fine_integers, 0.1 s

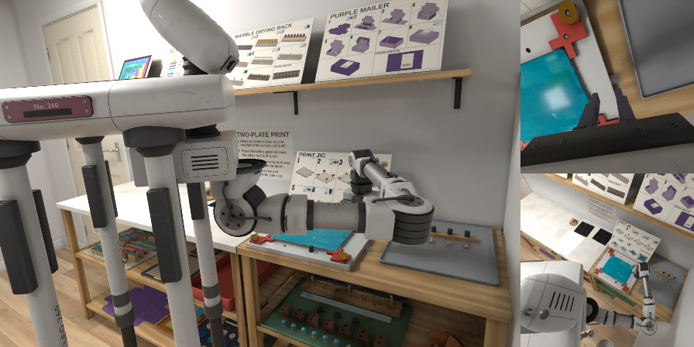R 617 275 886, 2 3 -100, 75 -66 -1, 29. Base. Camera 281 -719 1326, 1 97 -23, 100 -3 -7
61729,27472,88638,-28385,-12912,-510,2854,0,0,0

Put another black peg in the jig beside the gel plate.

67331,28405,88652,-28537,-12389,-758,2854,-5,6,0
